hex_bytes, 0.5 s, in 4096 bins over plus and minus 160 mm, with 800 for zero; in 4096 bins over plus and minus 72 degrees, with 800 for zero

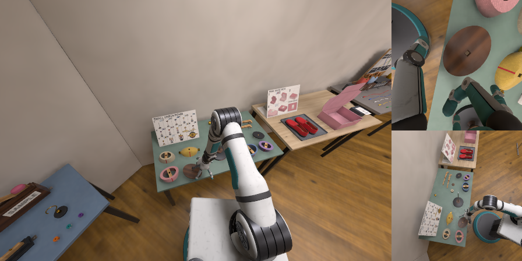R 37 997 458, -24 97 4, 36 5 93, 158, tips 0 -90 147, -20 7 93, 53 73 147, -69 95 129, -112 -36 129. Base. Camera 1103, 0 76 65, 100 0 0

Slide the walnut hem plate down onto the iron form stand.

95C7A39387D98058DB000800800800800800800800800800800800800800800800800800800
